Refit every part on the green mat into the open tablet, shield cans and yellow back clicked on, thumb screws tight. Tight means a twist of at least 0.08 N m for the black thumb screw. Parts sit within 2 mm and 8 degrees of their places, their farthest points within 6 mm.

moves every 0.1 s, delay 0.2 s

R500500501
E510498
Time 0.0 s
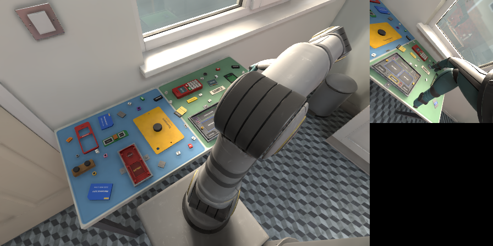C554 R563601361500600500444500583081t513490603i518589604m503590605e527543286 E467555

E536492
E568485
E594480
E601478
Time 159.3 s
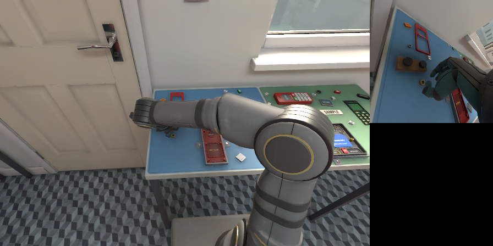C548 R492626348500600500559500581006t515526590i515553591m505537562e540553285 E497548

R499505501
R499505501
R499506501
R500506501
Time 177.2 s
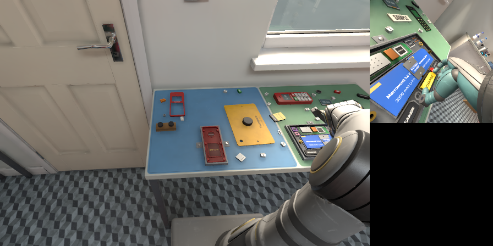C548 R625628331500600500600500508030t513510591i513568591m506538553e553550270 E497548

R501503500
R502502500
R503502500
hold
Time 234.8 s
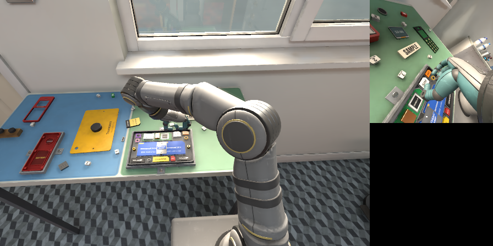C548 R493623351499600500600501505016t514519590i514559592m505536562e527559300 E497548

B491537500
B489545501
B487552501
B485558500
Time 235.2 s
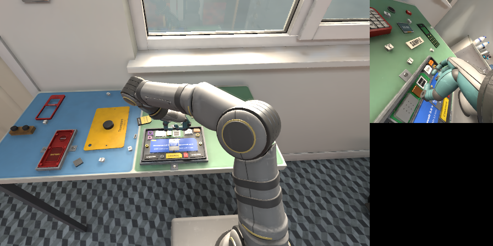C549 R494625351499600500600501506016t514519590i514559592m505536562e531562300 E497548

B484563500
B483566501
B483568501
B483569500
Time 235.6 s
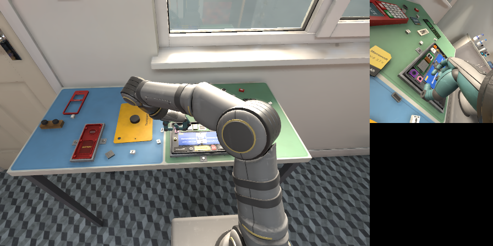C548 R489623351499600500600501504016t514519590i514559592m505536562e526559300 E497548

B483568500
B483565501
B484561501
B486557500
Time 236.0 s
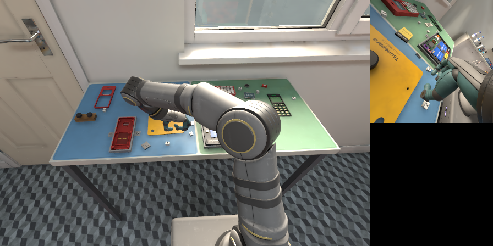C548 R490624349499600500600501505016t514519590i514559592m505536562e528560299 E497548

B488551500
B490543501
B491534501
B493526500
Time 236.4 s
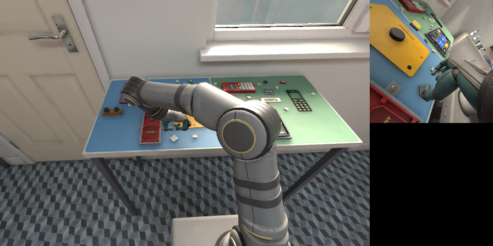C548 R489623349500600500600500507016t514519590i514559592m505536562e526559299 E497548

B496516500
B499507500
hold
hold
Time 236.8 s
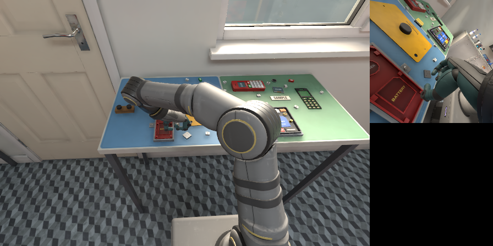C548 R496624353500600500600500505016t514519590i514559592m505536562e531560302 E497548

hold
hold
R503499500500496500500t500498500i500503500
R505499500500492500500
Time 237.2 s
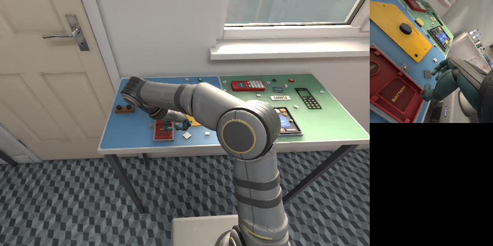C548 R496628353499600500600501505016t514519590i514559592m505536562e530564301 E497548

R509498500500484500500i500502500
R512498500500477500500
R516499500500469500500
R519500499501465500500
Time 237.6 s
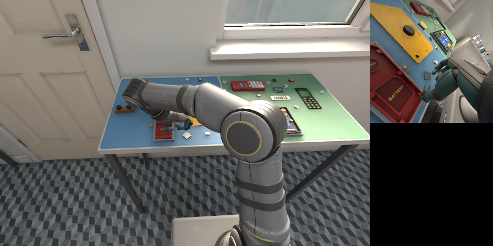C548 R498628353499600499599501517019t514518590i514562592m505536562e532562299 E497548

R518501499501465500500
R516503499501470499500
R511505500500479499500
R507506500500487500500
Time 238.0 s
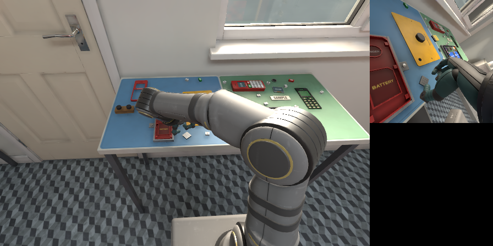C548 R503628352499600500585500553019t514517590i514562592m505536562e536555287 E497548

R504505500
hold
hold
hold
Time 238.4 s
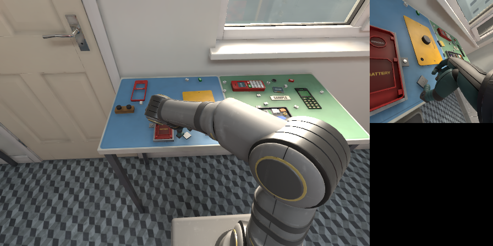C548 R506630352500600500576500565019t514517590i514562592m505536562e537553280 E497548

R501500501
R500502502
R500503502500499500500
R499505503
R499505502
R499506502499499500500
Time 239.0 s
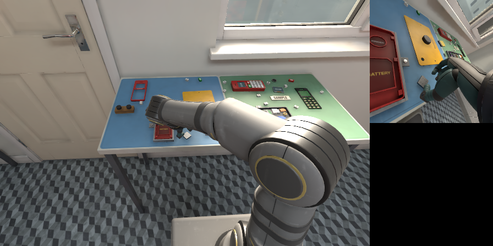C548 R505630353500600500575500566019t514517590i514562592m505536562e537553280 E497548

R500506502
R500506502
R500506502
R500506501
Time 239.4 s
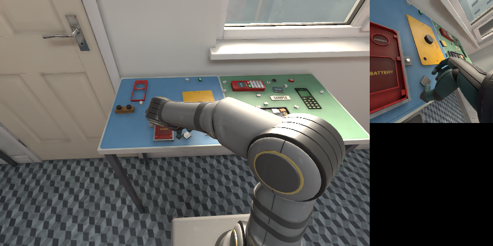C548 R505632353500600500575500567019t514517590i514562592m505536562e537554282 E497548

R501506500
R501506500
R501505500
hold
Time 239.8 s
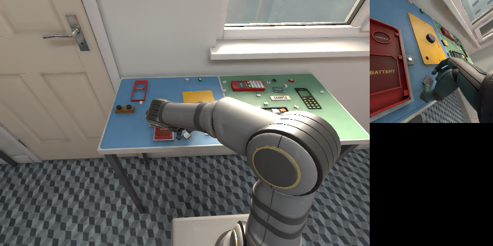C548 R505634353500600499575500567019t514517590i514562592m505536562e537554284 E497548

hold
hold
Rt500502500i500497500
Rt500505500i500495500
Ri500495500
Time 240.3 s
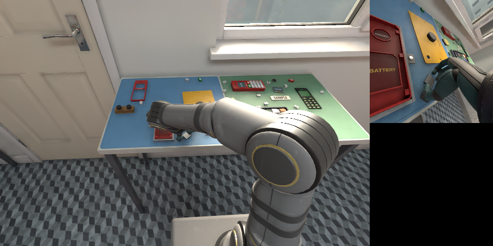C548 R505636353500600500575500567019t514517590i514562592m505536562e537554284 E497548

Ri501495500
Ri501495500
Rt500502500i501495500
Rt500498500i500499500
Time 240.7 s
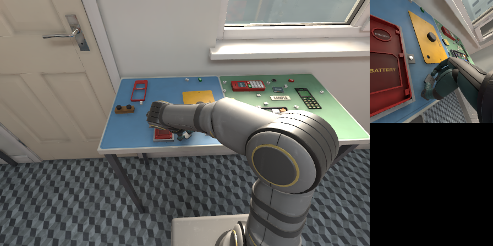C548 R505636353500600500575500567012t514522590i514556592m505536562e537554284 E497548

Rt500501499i500498498m500500499
Rt500502499i500497498m500500497
Rt500505499i500496499
Rt500504499m500500497
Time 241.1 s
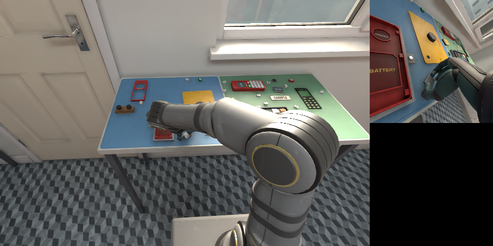C548 R505636353500600500575500567011t514521590i515554592m505536562e537554284 E497548

Rm500500497
hold
Rm500500497
hold
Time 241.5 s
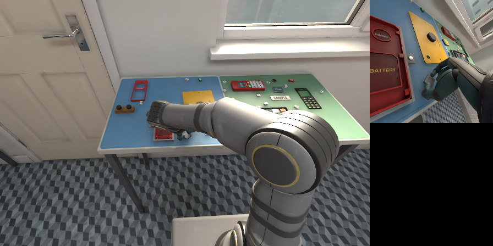C548 R505636353500600500575500567011t514522591i514554592m505536558e537554284 E497548

R500499501
R500495501
R504488503500498500500
R511479507500496500500
R524475514500492500500
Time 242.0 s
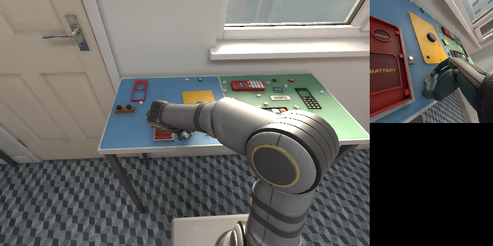C548 R505635354500600499575500567011t514522591i514554592m505536555e537554284 E497548

R538476522500488500500
R551481529500484500500
R561486533501481500500
R566491533501479500500
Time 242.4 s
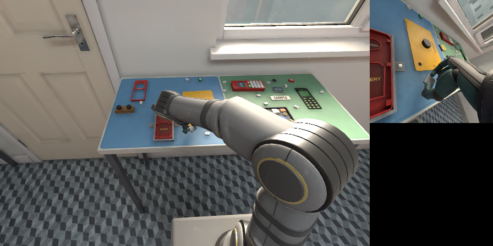C548 R511628357500600499569501572010t514522591i514554592m505536555e538552277 E497548

R569495532501478499500
R571497529501478499500
R572499526501478499500
R573499523501478500500
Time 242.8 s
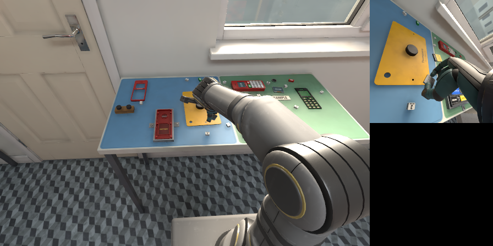C548 R532625368500600499551501586010t514522591i514554592m505536555e539551273 E497548

R574499520500477499500
R574500517500477499500e536507517
R573502513501477499500e545511516
R566505510501478500500
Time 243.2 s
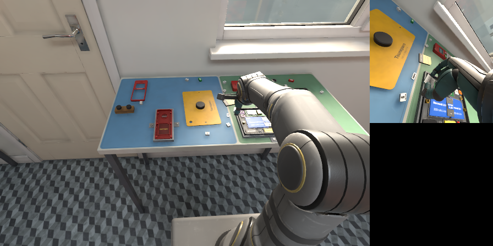C548 R556624376500600499528501596010t514522591i514554592m505536555e545552276 E497548

R555509508501481500500
R539513505501486500500
R522514503
R510511501500496499500
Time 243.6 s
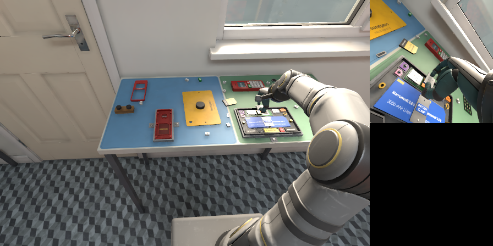C548 R578626380500600500503500600010t514522591i514554592m505536555e560557282 E497548

R503506501
hold
R500501500500500500500
hold
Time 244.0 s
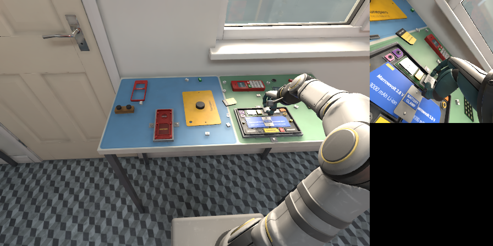C548 R584630381500600500496500600010t514522591i514554592m505536555e566559283 E497548

hold
hold
hold
R499500501
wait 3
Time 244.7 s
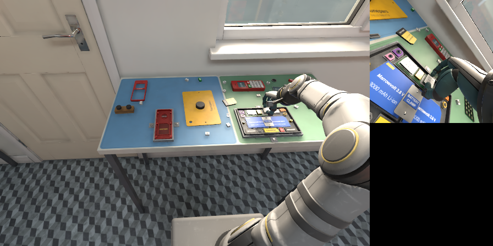C548 R584630381500600500496500600010t514522591i514554592m505536555e566559283 E497548

R500502500
R500504501
R500505501500499501500
R500505501
hold
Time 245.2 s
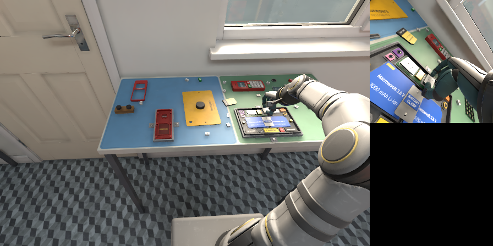C548 R584631381500600500496500600010t514522591i514554592m505536555e566559283 E497548

R500503500500500500500
R500502500
R500502500
hold
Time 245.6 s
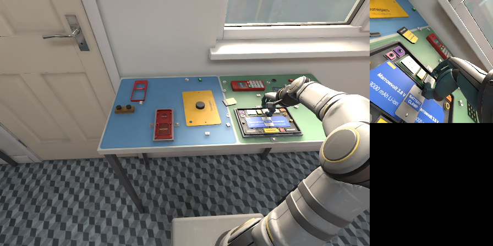C548 R584632381500600500495500600010t514522591i514554592m505536555e567560284 E497548

hold
R500500501t500501499i500498499
R500499501t499500500i500499500
R500498501t500499500i500501500
Rt500498500i500502500
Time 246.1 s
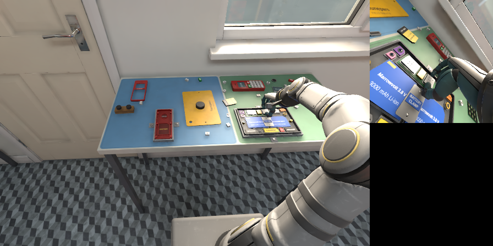C548 R584632381500600500495500600010t514522591i514554592m505536555e567560284 E497548

R500498500t500497500i500503500
hold
R501498500t500500499i499503500m500500503
R503498500t500501500m500500505
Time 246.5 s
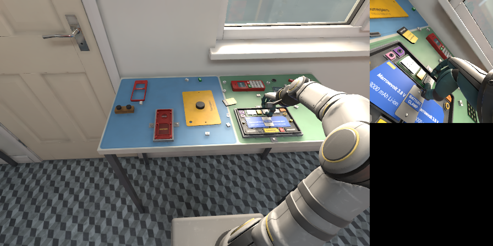C548 R584632381500600500495500600013t514520591i514556592m505536555e567560284 E497548

Rt500501500i500501499m500500505
Rm500500504
Rm500500503
hold
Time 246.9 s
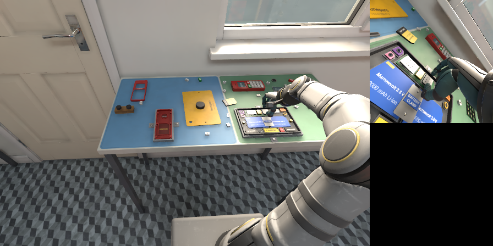C548 R584631381500600500495500600015t514520591i514559592m505536559e567560284 E497548

hold
Rt501505500i501495500
R500499500
Ri500495500
Ri500497500
